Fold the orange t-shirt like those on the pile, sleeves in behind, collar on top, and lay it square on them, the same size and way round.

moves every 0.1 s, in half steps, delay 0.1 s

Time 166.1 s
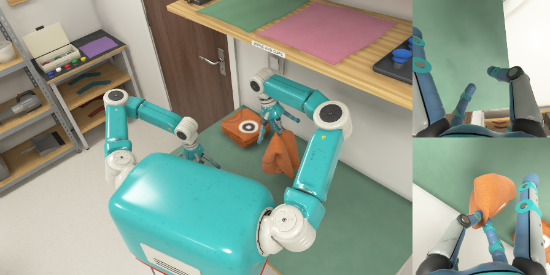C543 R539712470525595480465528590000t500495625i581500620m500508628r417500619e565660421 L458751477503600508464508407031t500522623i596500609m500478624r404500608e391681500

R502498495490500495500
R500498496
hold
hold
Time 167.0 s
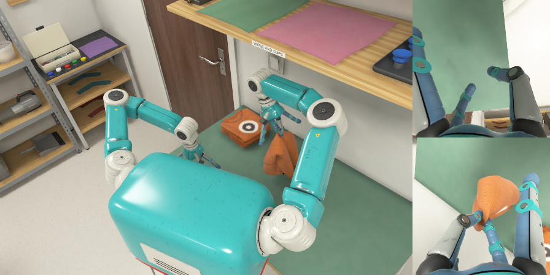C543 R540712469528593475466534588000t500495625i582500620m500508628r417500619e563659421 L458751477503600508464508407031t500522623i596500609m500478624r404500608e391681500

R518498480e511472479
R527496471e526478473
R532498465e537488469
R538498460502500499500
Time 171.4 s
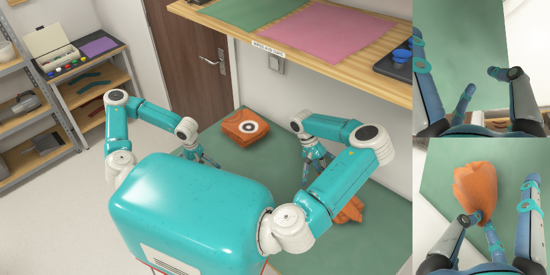C543 R573745446530587461467548581000t500495625i583500619m500508628r417500619e586673408 L458751477503600508464509407031t500522623i596500609m500478624r404500608e391681500

R472532534493502498500
R472532534495500498500
R472530534496500500500
R474528533496500500500
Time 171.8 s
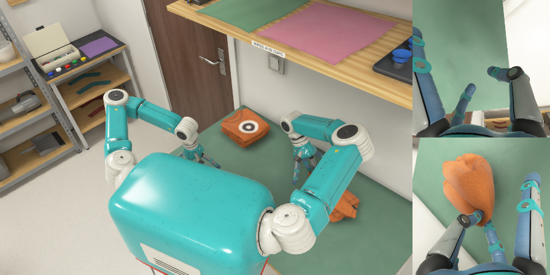C543 R567753454530585457468552579000t500495625i583500619m500508628r417500619e578681417 L458751477503600508464509407031t500522623i596500609m500478624r404500608e391681500

R474526533495500498500e454528537
R474524533495500498500e451528535
R476520533496500500500e454528530
R477518530
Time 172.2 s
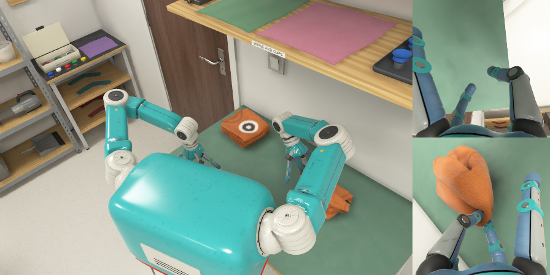C543 R561759461531583453469556577000t500495625i583500619m500508628r417500619e568687425 L458751477503600508464508407031t500522623i596500609m500478624r404500608e391681500

R478518527498502501500
R478516527497500499500
R480514527497500499500
R483512523
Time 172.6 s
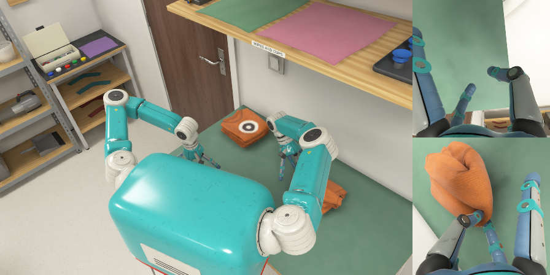C543 R557763467531581451469558576000t500495625i583500619m500508627r417500619e558693429 L458751477503600508464509407031t500522623i596500609m500478624r404500608e391681500

R484510519499500498500
R485506516
R488504513498500501500
R494502507
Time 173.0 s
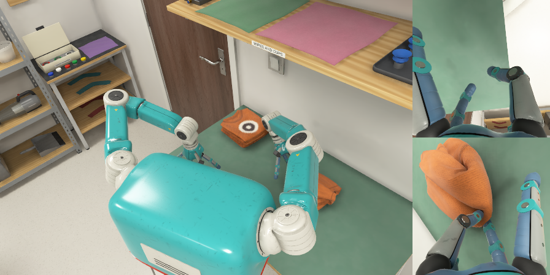C543 R554765472531581450470558575000t500495625i583500619m500508627r417500619e550698432 L458751477503600508464509407031t500522623i596500609m500478624r404500608e391681500

R498500501500500500500
hold
hold
E498501
E484509
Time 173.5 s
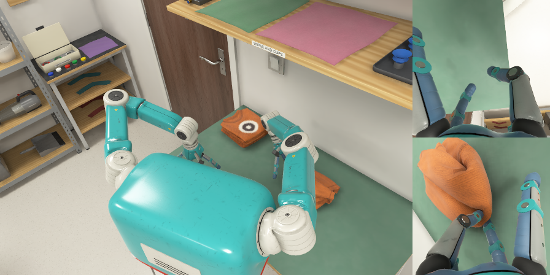C543 R553766472530581449469559575000t500495625i583500619m500508628r417500619e549699432 L458751477503600508464509407031t500522623i596500609m500478624r404500608e391681500

E456524
E426540
E407550
E409548
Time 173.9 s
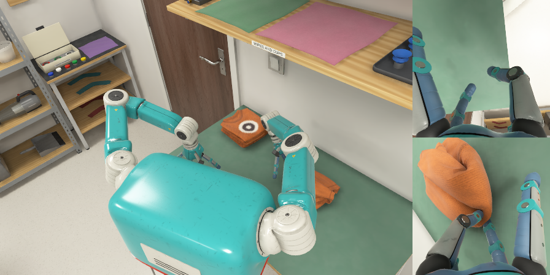C543 R553766472530581449469559575000t500495625i583500619m500508628r417500619e549699432 L458751477503600508464509407031t500522623i596500609m500478624r404500608e391681500

E432536
hold
hold
hold
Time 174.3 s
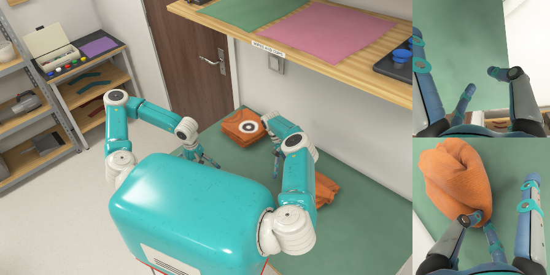C543 R553766472530581449469559575000t500495625i583500619m500508628r417500619e549699432 L458751477503600508464509407031t500522623i596500609m500478624r404500608e391681500

hold
hold
hold
hold
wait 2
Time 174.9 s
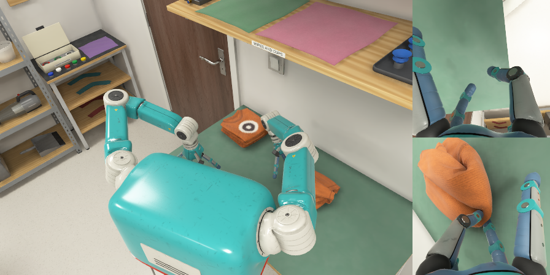C543 R553766472530581449469559575000t500495625i583500619m500508628r417500619e549699432 L458751477503600508464509407031t500522623i596500609m500478624r404500608e391681500

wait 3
Rm500463472
Rt500515489i504500497m500473481r496500497
Rt500494497i510500493m500498493r490500493
Rt500479499i509500493m500521497r491500493
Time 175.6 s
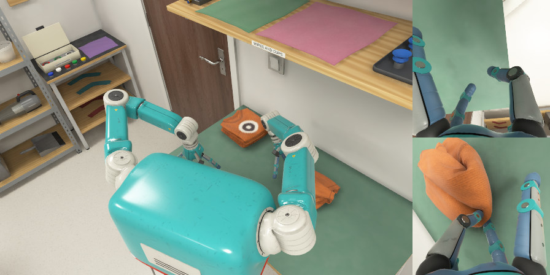C543 R553766472530581449469559575000t500495625i583500619m500508627r417500619e549699432 L458751477503600508464509407031t500522623i596500609m500478624r404500608e391681500

Rt500475499m500523496
Rt500477499m500525498
Rt500490499i504500497m500512499r496500497
Rt500498500m500504500
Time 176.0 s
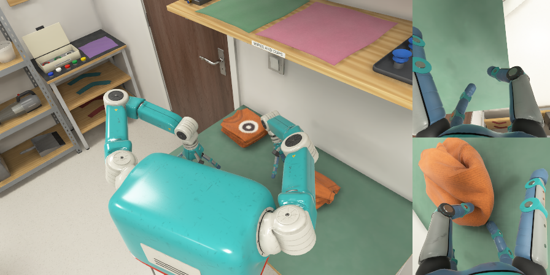C543 R553766472530581449469559575044t500470623i588500615m500528622r412500615e549699432 L458751477503600508464509407031t500522623i596500609m500478624r404500608e391681500

hold
Ri503500497r497500497
R497496500i503500497r497500497
Ri503500497r497500497
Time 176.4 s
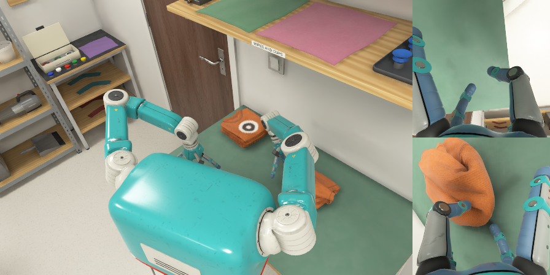C543 R553766472530581449469559575046t500470623i592500613m500529623r408500613e549699432 L458751477503600508464509407031t500522623i596500609m500478624r404500608e391681500

R499496501i505500496r495500496
R499496501
R497496500
R496494502
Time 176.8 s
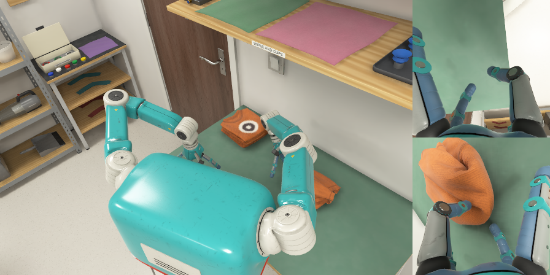C543 R553766473530581449469559575046t500471623i594500610m500529623r406500610e548699432 L458751477503600508464509407031t500522623i596500609m500478624r404500608e391681500

R496492504504500501500
R493490507506500502500
R492486509507500504500
R487482512510500504500
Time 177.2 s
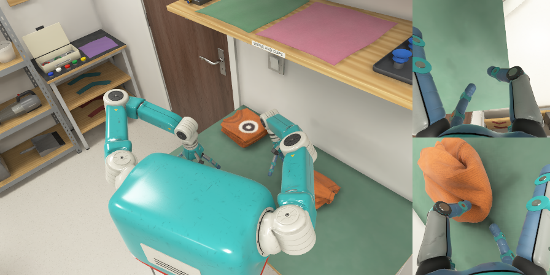C543 R552765474529582451469556576046t500471623i596500609m500529623r404500609e548697432 L458751477503600508464509407031t500522623i596500609m500478624r404500608e391681500

R488482513509500502500
R489484512506500502500
R491486510506500502500
R495490506
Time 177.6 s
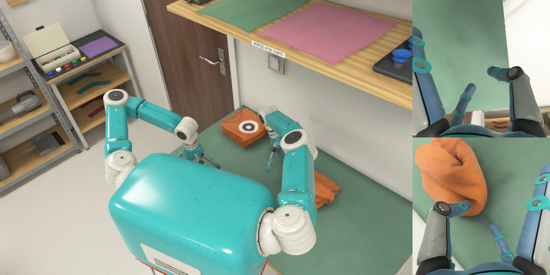C543 R550762477528585456468552579046t500471623i596500609m500529623r404500609e548695433 L458751477503600508464509407031t500522623i596500609m500478624r404500608e391681500

hold
hold
hold
R502484494504500504500
R505468491510500509500
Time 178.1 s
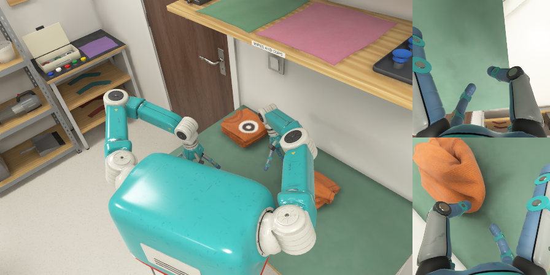C543 R549761478527586457467550580046t500471623i596500609m500529623r404500609e548695433 L458751477503600508464508407031t500522623i596500609m500478624r404500608e391681500

R509456487513500512500e564444479
R510452482516500515500e570444472
R511450478519502517500
R515454474521502519500
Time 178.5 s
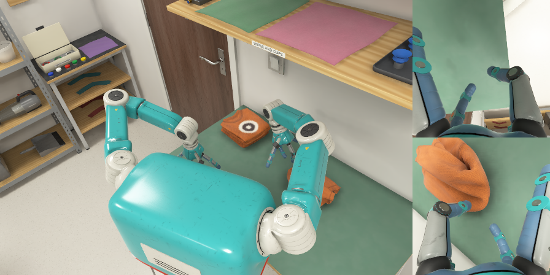C543 R551752476519593468463537585046t500471623i596500609m500529623r404500609e566682425 L458751478503600508464509407031t500522623i596500609m500478624r404500608e391681500

R522458469519498517500
R526464462519496514500
R533468454519496512500
R541470445518498510500
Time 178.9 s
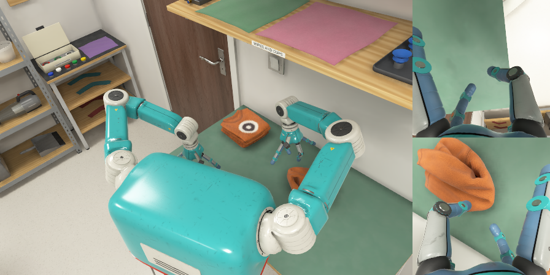C543 R556744469508598483458519589046t500471623i596500609m500529623r404500609e583675412 L458751477503600508464508407031t500522623i596500609m500478624r404500608e391681500

R547474438520496510500
R550476432520496510500e567476394
R552482429520496510500
R552484432520496510500
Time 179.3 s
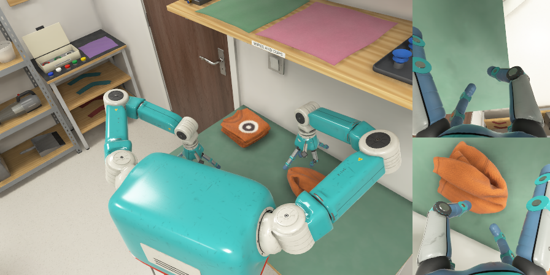C543 R566739456501600498455502589046t500471623i596500609m500529623r404500609e597671390 L458751477503600508464508407031t500522623i596500609m500478624r404500608e391681500

R552492432519496512500
R548496433519496512500
R546500436519496512500
R544500441519496512500
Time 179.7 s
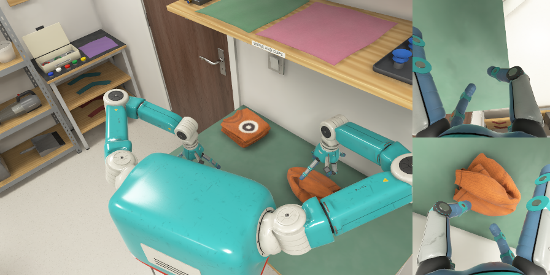C543 R577738442493599513453485587046t500471623i596500609m500529623r404500609e604671365 L458751477503600508464508407031t500522623i596500609m500478624r404500608e391681500

R545504443518498510500
R543506445516498509500
R538506448515498508500
R534508453515498508500
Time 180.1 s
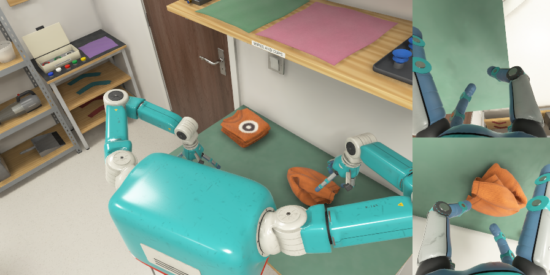C543 R586740430485596525453471583046t500471623i596500609m500529623r404500609e604671345 L458750477503600508464508407031t500522623i596500609m500478624r404500608e391681500

R533510457512498508500
R529510461510498506500
R525508469510498506500
R520506475509498505500
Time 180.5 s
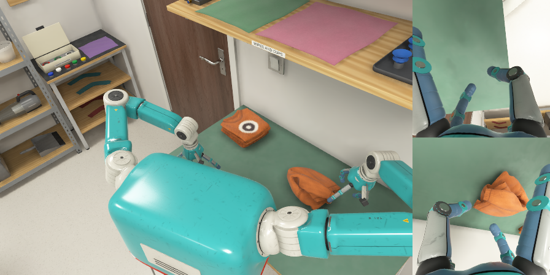C543 R593742422480592534453461579046t500471623i596500609m500529623r404500609e601670334 L458751477503600508464508407031t500522623i596500609m500478624r404500608e391681500

R510504485
R502500494
hold
hold
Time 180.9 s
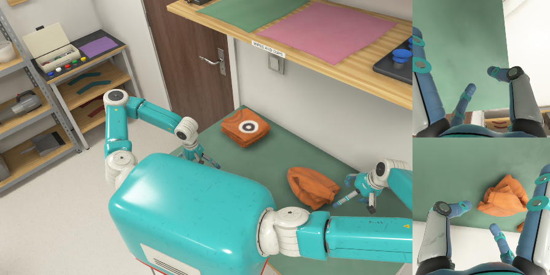C543 R595743419478591536453458578046t500471623i596500609m500529623r404500609e600670332 L458751477503600508464509407031t500522623i596500609m500478624r404500608e391681500

R497506497504500501500
R496514496507500504500
R495520493510500506500
R494524495512500508500
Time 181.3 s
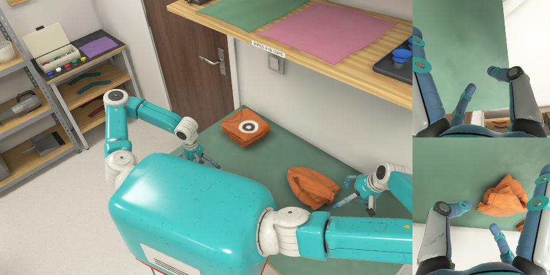C543 R594746419476588540455453576045t500471623i596500609m500529623r404500609e600671331 L458751477503600508464509407031t500522623i596500609m500478624r404500608e391681500

R491530495516500509500
R491532495518500510500
R491532495518500510500
R493530496518500510500
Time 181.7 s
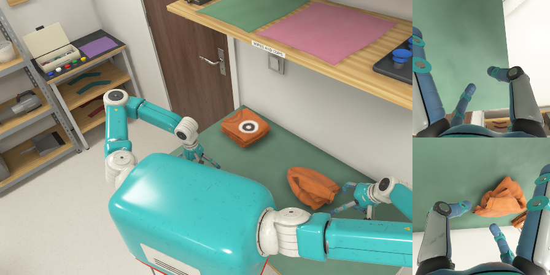C543 R592753418469581550458441569045t500471623i596500609m500529623r404500609e600672330 L458750477503600508464509407031t500522623i596500609m500478624r404500608e391681500

R493528499518500510500
R490526502516500509500
R488524508513500506500
R485522511509502505500
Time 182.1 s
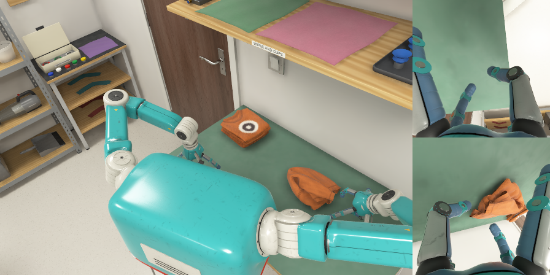C543 R590759419464572559463431562045t500471623i596500609m500529623r404500609e601676331 L458750477503600508464509407031t500522623i596500609m500478624r404500608e391681500

R484518515507500504500
R483514517507500504500
R484510515506500502500
R487506512504500501500
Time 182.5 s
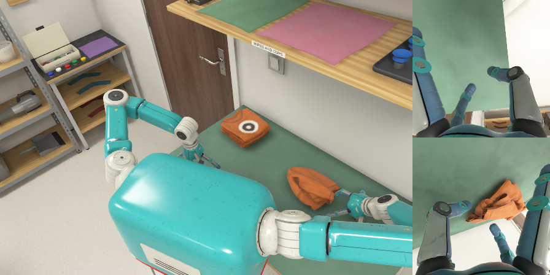C543 R587763423462568563465427558045t500471623i596500609m500529623r404500609e603680333 L458751477503600508464509407031t500522623i596500609m500478624r404500608e391681500

R492502506
R497498503501500501500
R500498500
hold
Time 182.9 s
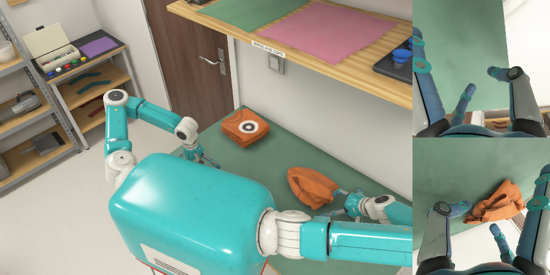C543 R586763424462567564465426557045t500471623i596500609m500529623r404500609e603682334 L458750477503600508464509407031t500522623i596500609m500478624r404500608e391681500

hold
R495496503
R492496509
R491496513
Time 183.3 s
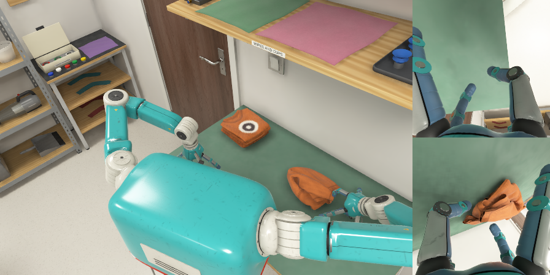C543 R585763425462567564466426557045t500471623i596500609m500529623r404500609e603682335 L458750477503600508464509407031t500522623i596500609m500478624r404500608e391681500

R490496515
R487496515
R487496515e503510508
R490496515e503510505
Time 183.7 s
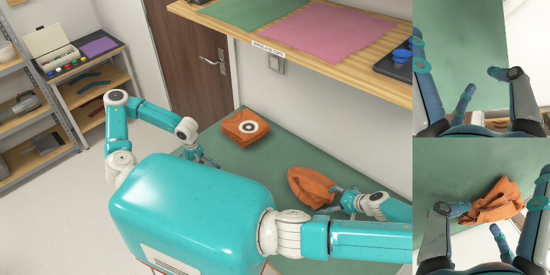C543 R582763429462567564465426557045t500471623i596500609m500529623r404500609e604683337 L458751477503600508464509407031t500522623i596500609m500478624r404500608e391681500

R492496509e502510504
R496496504e501502501
hold
hold
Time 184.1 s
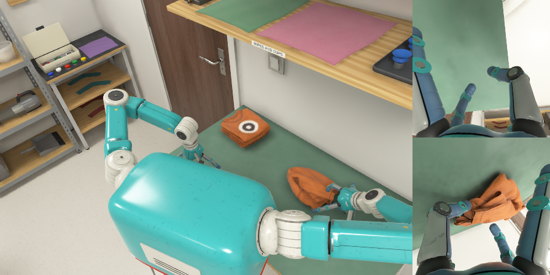C543 R582762430462567564465426557045t500471623i596500609m500529623r404500609e604684337 L458750477503600508464509407031t500522623i596500609m500478624r404500608e391681500

hold
R500498500t500504500m500496500
R500498500t500505500
Rm500496500
Rt500505500m500496500
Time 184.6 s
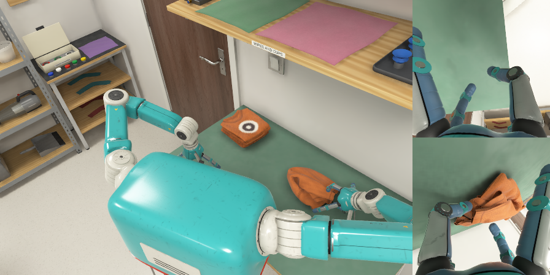C543 R582763430462567564465426557041t500473623i596500609m500527623r404500609e604684338 L458751477503600508464509407031t500522623i596500609m500478624r404500608e391681500

Rt500505500m500496500
Rt500505500m500496500
Rt500505500m500496500
Rt500505500m500496500
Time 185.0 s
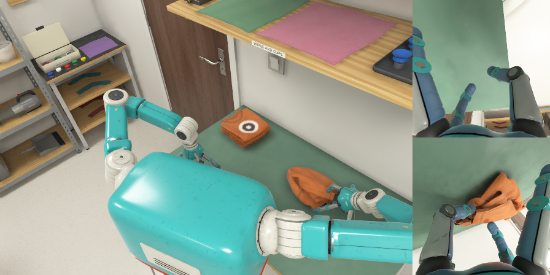C543 R582763430462567564465426557029t500480623i596500609m500522623r404500609e604684338 L458750477503600508464509407031t500522623i596500609m500478624r404500608e391681500

Rt500505500m500496500
Rt500505500m500495500
Rt500505500m500495500
Rt500505500m500495500
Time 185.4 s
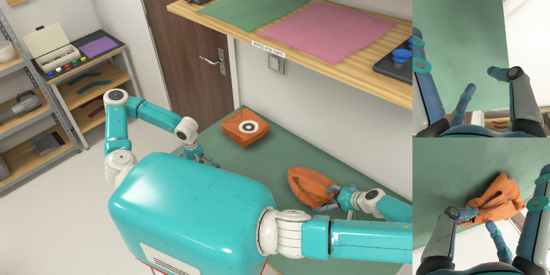C543 R582763430462567564465426557019t500486623i596500609m500518623r404500609e604684338 L458750477503600508464509407031t500522623i596500609m500478624r404500608e391681500

Rt500505500m500495500
Rt500505500m500495500
Rt500505500m500495500
Rt500505500m500495500
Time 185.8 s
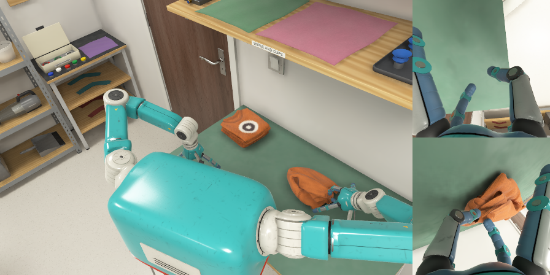C543 R582763430462567564465426557008t500491623i596500609m500513623r404500609e604684338 L458751477503600508464509407031t500522623i596500609m500478624r404500608e391681500

Rt500505500m500495500
Rt500505500m500495500
Rt500505500m500494500
Rt500506499m500493500
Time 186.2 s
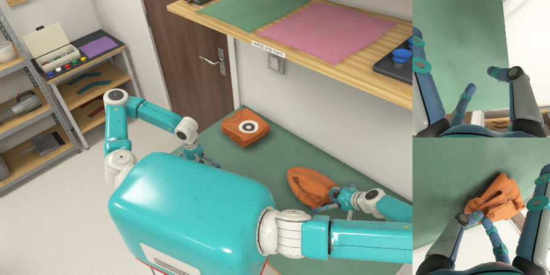C543 R582763430462567564465426557001t500495624i596500609m500509624r404500609e604684338 L458751477503600508464509407031t500522623i596500609m500478624r404500608e391681500

Rm500491501
R499494499m500489499
R497488497499500499500t500509495m500485491
R497482497496500499500t500517490i497500502m500473482r503500502
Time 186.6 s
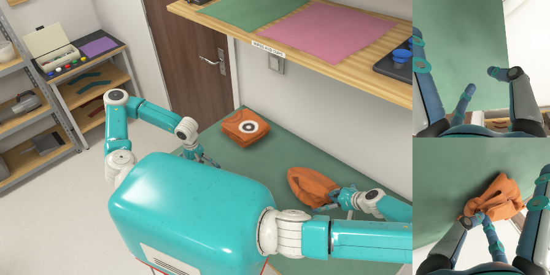C543 R582763430462567564465426557000t500498625i596500609m500508628r404500609e604684338 L458751477503600508464509407031t500522623i596500609m500478624r404500608e391681500

R494478498494500498500t500524483i495500504m500464472r505500504
R491476498494500495500t500523483i493500506m500464472r507500506
R490474496494498495500i494500504r506500504
R488472495493498496500i496500503r504500503
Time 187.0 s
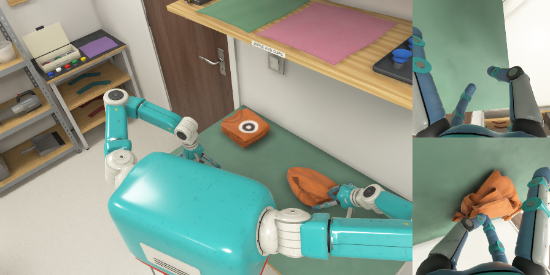C543 R580758430464571561463429560000t500502623i589500615m500507627r411500615e604678338 L458751477503600508464509407031t500522623i596500609m500478624r404500608e391681500

R488472495491500495500t500519485
R486472495491498495500i496500503r504500503
R483472495491498495500t500495501i502500498m500495496r498500498
R484474497491498495500i506500495r494500495
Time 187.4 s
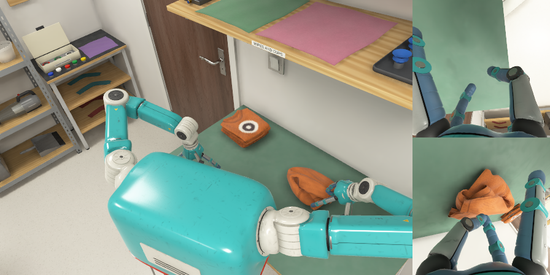C543 R578753429465576556460435564000t500502622i585500617m500508627r415500617e603674337 L458751477503600508464509407031t500522623i596500609m500478624r404500608e391681500

R481476497493496496500i509500493m500496496r491500493
R481480497493496496500t500499499i509500493m500494496r491500493
R481482497493498496500t500501499m500493496
R486484498496498496500t500501499
